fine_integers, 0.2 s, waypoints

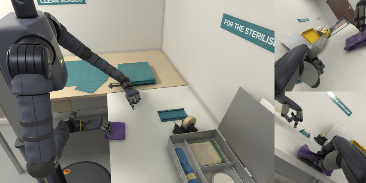R 280 -61 888, 66 -6 -75, 75 -7 66, 1, tips 15 35 126, 22 51 126, 4 50 127, -13 48 122, -28 50 110. L 457 64 896, 8 -59 -81, -12 80 -59, 0, tips 22 -44 80, 18 -48 125, 6 -44 74, -10 -40 66, -22 -39 60. Base. Camera 236 -794 1611, 23 80 -56, 96 -28 -1
27987,-6148,88824,18694,17114,6453,57,1476,3483,12603,2189,5107,12592,417,4973,12655,-1273,4751,12189,-2798,4956,10954,45713,6379,89560,-2084,29428,-9643,0,2156,-4406,8026,1755,-4781,12454,595,-4359,7434,-1030,-4035,6608,-2214,-3872,5985,0,0,0

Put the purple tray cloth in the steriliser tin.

28157,-6191,89377,18923,17319,6214,0,1561,5029,12194,2076,4505,12331,372,4429,12400,-1270,4730,12180,-2787,5036,10953,45691,6348,89553,-2086,29431,-9643,0,2160,-4407,8037,1749,-4777,12489,596,-4359,7426,-1029,-4037,6599,-2165,-3874,6028,1,2,-1
